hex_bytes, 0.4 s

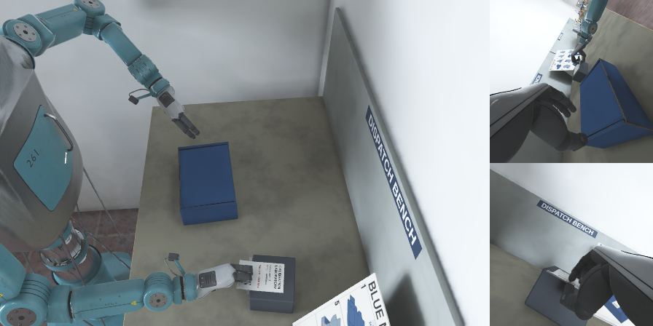R -26 974 457, 69 67 28, 71 -70 -7, 0, tips 18 35 105, 19 55 107, 7 44 69. L -196 891 894, 47 88 -3, -44 27 86, 44, tips 15 -17 124, 21 -76 126, 4 -76 125. Base. Camera 1046, -3 76 65, 100 3 0

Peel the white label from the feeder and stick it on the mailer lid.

8118297B880D7FE7FEFF98008008008008008008018017D18008008008008008008BE800800800800800800800800800800800800
